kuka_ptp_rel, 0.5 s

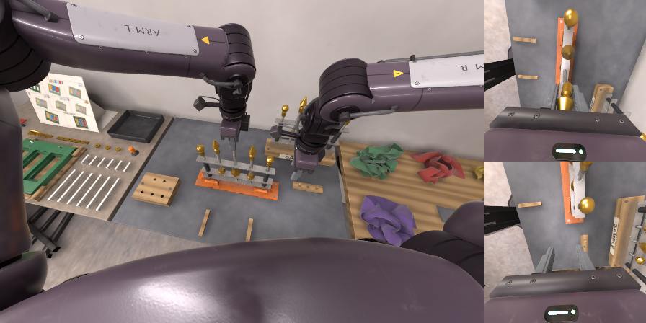R joints 130 51 -125 132 -72 16 94, 364 -203 1142, 0 0 -100, 95 -31 0, 43. L joints 120 5 -114 91 -69 29 -113, 472 -22 1169, 1 1 -100, 95 -31 1, 26. Torso joints 881. Base. Camera 127 -10 1579, 55 -6 -83, -11 -99 0

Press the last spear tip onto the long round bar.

L: PTP_REL {A1 -1.97, A2 -0.43, A3 -0.95, A4 -0.11, A5 1.20, A6 -1.82, A7 0.44}
L: GRIP(43.4)
